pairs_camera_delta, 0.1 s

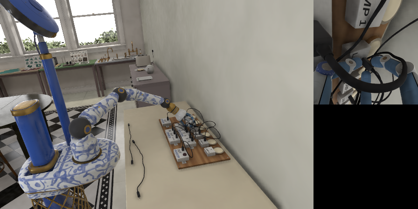R 257 142 1430, 78 61 11, 60 -69 -41, 20, tips 0 -16 145, 16 10 146, -16 10 146. Base. Camera 750, -9 -92 -38

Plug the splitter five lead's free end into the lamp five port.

position x=-9 y=-15 z=-4 rotation rx=-0.1 ry=+0.0 rz=+0.0 grip=+9 thumb thumb_x=+0 thumb_y=-11 thumb_z=+2 index index_x=+2 index_y=+1 index_z=+0 middle middle_x=-3 middle_y=+1 middle_z=+0 | base forward=+0 left=+0 turn_left=+0.0
